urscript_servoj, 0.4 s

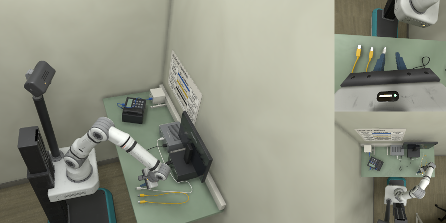R joints 37 25 98 2 88 131, 404 -244 82, -39 34 -85, -12 90 42, 30. Torso joints 427. Base. Camera 187 -1031 1458, 27 66 -70, 96 -28 10
servoj([0.6406, 0.4431, 1.7018, 0.0430, 1.5417, 2.2814])
rq_move(186)
set_torso([0.427])
set_base([0.000, 0.000, 0.0000])

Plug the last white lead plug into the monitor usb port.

servoj([0.7260, 0.4783, 1.7148, 0.1069, 1.5089, 2.3504])
set_base([0.000, 0.000, 0.0001])
